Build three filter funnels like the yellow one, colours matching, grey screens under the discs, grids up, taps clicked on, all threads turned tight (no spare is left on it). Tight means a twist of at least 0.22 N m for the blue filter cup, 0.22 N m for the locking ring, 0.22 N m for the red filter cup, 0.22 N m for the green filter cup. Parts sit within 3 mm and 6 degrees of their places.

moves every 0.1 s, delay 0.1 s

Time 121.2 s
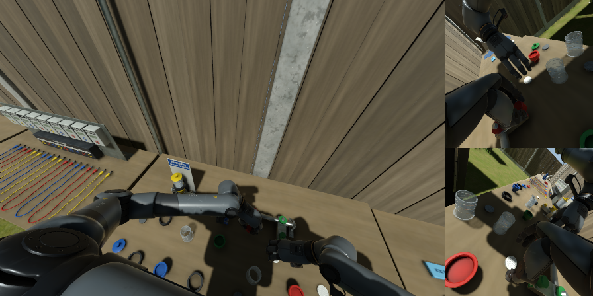C543 R557678277501600500404501529062t517507623i527586625m506586624r484586621e622585209 L530673307500600499407500537016t516469623i525437625m506435625r487443621e424607297

L507503507500496499500
L502501502
hold
L500500499501500500500
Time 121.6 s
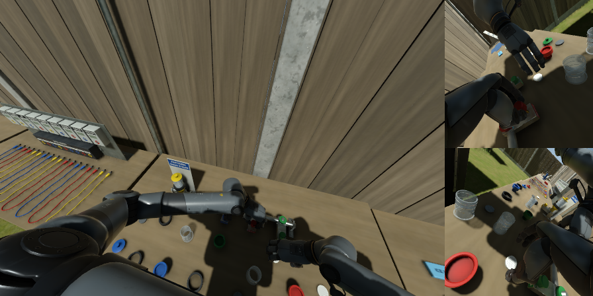C543 R557678277501600500404501529062t517507623i527586625m506586624r484586621e622585210 L535674311500600499404501529016t516469623i525437625m506435625r487443621e427608297

hold
hold
Lt507471488i498520492
L500502500
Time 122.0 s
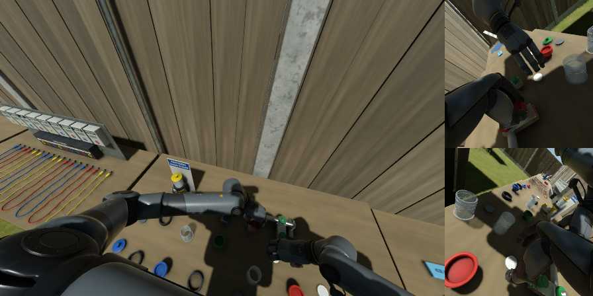C543 R557678277501600500404501529062t517507623i527586625m506586624r484586621e622585210 L535674311500600500404500529016t516469623i525437625m506435625r487443621e427609297

L500505501
L500506500
L500505500
L500505500
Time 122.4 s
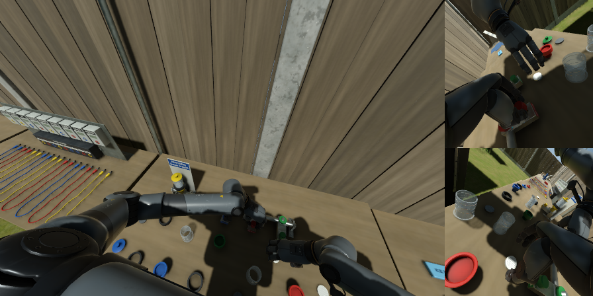C543 R557678277501600500404501529062t517507623i527586625m506586624r484586621e622585210 L535675311501600500404501529016t518469623i525437625m506436625r487443621e428609297

L500506500
L500506500
L500506500
L500506500
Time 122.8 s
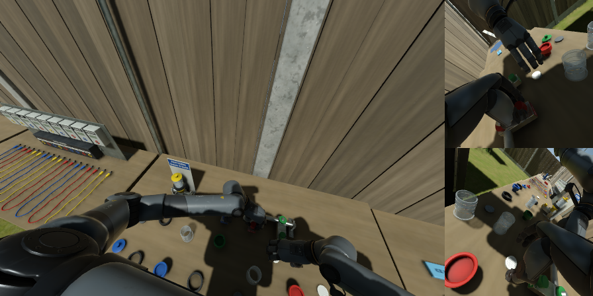C543 R557678277501600500404501529062t517507623i527586625m506586624r484586621e622585210 L535678311500600500404501529016t518469623i525437625m506436625r487443621e428610297

L500506500
L500506500
L499505500t503471488
L500505500
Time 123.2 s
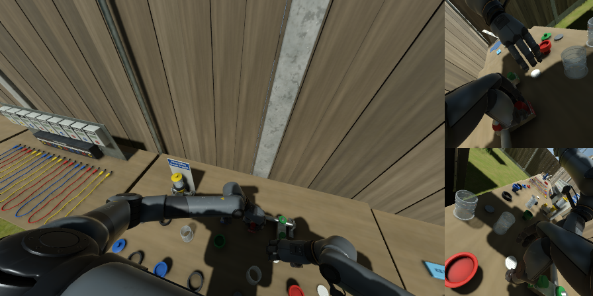C543 R557678277501600500404501529062t517507623i527586625m506586624r484586621e622585210 L535680311500600500404501529016t518469623i525437625m506436625r487443621e429610296

L500506500
L499507500
L499510500
L499512500
